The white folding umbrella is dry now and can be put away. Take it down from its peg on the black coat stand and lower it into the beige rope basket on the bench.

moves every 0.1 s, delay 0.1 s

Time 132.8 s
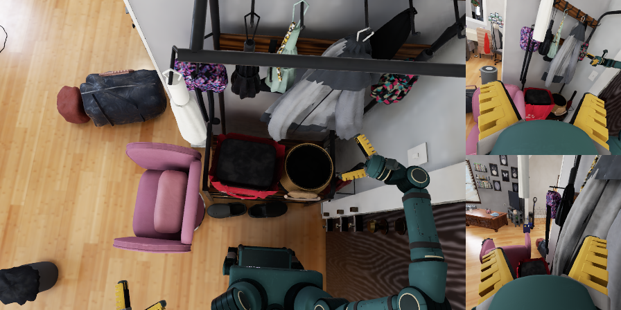C577 R585733307408507539536475590087e620719205 L438735211539507592591486462087e497725134

hold
R500498500 L500498500
R500492500e500492500 L500492500e500492500
R500484500e500483500 L500484500e500483500
R500476500e500477500 L500477500e500477500
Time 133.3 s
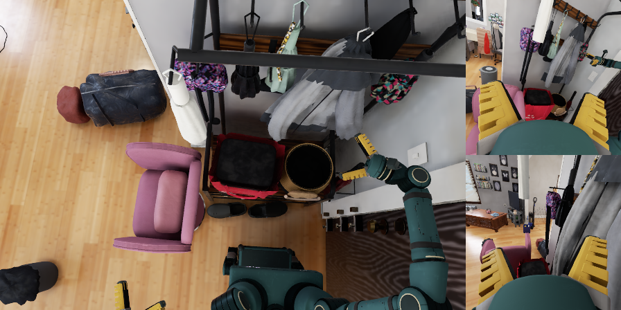C577 R585728307408507539536475590087e620716205 L438731211539507592591486462087e497722134

R500473500e500477500 L500474500e500477500
R500474500e500477499 L500474500e500477500
R500476500e500478500 L500476500e500478500
R500478500e500478500 L500477500e500478500
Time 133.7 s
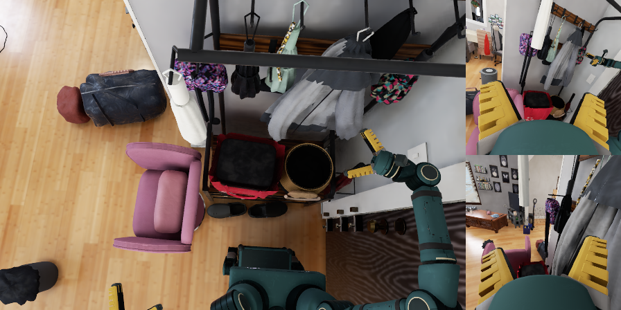C577 R585719307408507539537475590087e620706205 L438721211539507592591486462087e497713134

R500479500e500478500 L500478500e500478500
R500479500e500478500 L500478500e500478500
R500480500e500479500 L500480500e500478500
R500484500e500479500 L500485500e500479500
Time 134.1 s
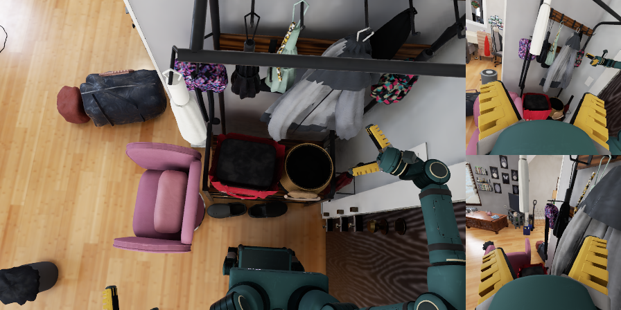C577 R585710307408507539536475590087e620697205 L438712211539507592591486462087e497703134

R500491500e500485501 L500491500e499485500
R500498500 L500498500
hold
hold
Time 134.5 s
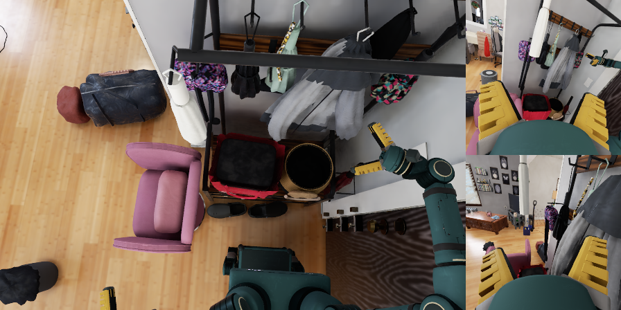C577 R585708307408507539537475590087e620693205 L438710211539507592591486462087e497700134

hold
hold
L499499502
L497497508498500501500
L494493518495499502500e493495508
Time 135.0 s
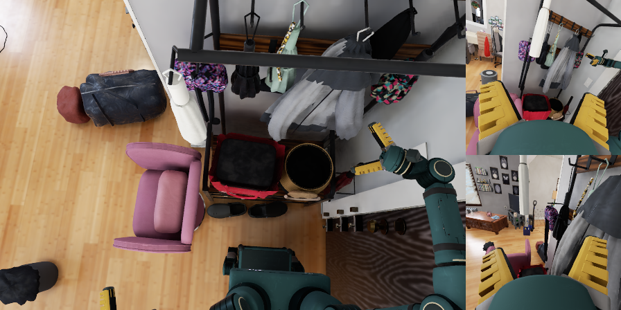C577 R585708307408507539536475590087e620693205 L438710212539507592591486462087e496699135

L492488530492498504500e489493512
L490483542490497506500e484490518
L491477554490497507500e481488523
L494471565492496508500e479488528
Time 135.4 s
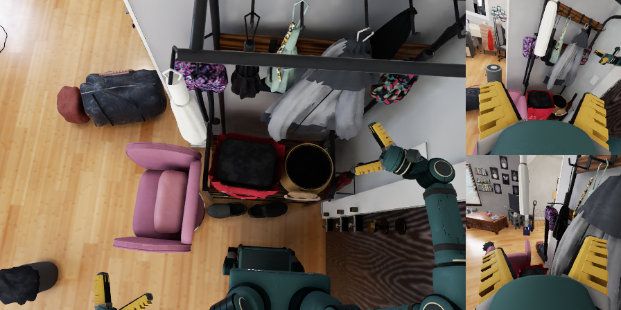C577 R585707307408507539537475590087e620693205 L434704226536521591593488466087e490695143

L500465573494495509500e479488532
L509459578498495508500e479489535
L518454580502496507500e479490537
L527450580506497505500e480492538
